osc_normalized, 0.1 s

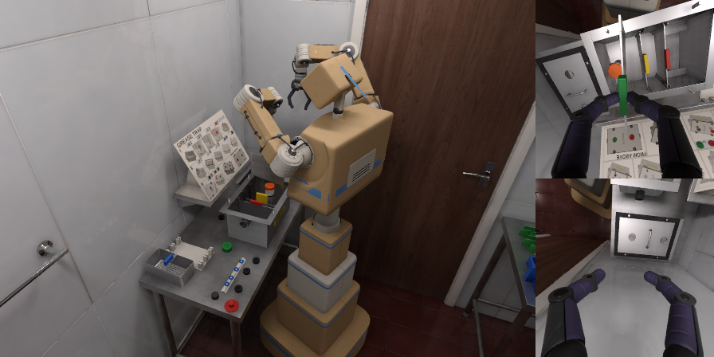R 427 -281 506, 0 0 -100, 91 42 0, 55, tips 0 -36 146, 0 35 146. L 367 20 362, 0 -2 -100, -18 98 -2, 6, tips 0 9 145, 0 -13 146. Base. Camera -632 1056 1173, 58 -60 -55, -72 -69 0

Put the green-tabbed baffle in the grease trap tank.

[0.000, 0.000, 0.000, 0.000, 0.000, 0.000, 0.13, 0.000, 0.000, 0.000, 0.000, 0.000, 0.000, -0.001, 0.007, -0.013, 0.000, 0.000, 0.000, 1.00, 0.000, 0.000, 0.000, 0.000, 0.000, 0.000, 0.000, 0.000, 0.000]
